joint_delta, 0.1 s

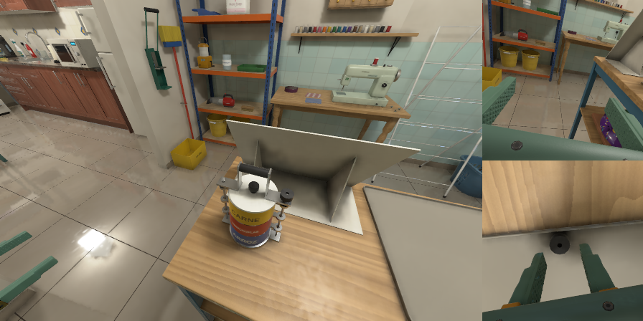R joints 120 69 -121 47 -104 98 29, 493 -668 54, 0 0 -100, -99 -11 0, 42. L joints -42 4 69 118 -63 72 -107, 222 502 76, 99 -15 -7, -15 -99 -2, 110. Torso joints 201. Base. Head 18 38. Camera 211 26 446, 75 24 -62, 30 -95 0

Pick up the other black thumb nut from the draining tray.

R451486515468534464496500 L500500501500500500500500 B500500500
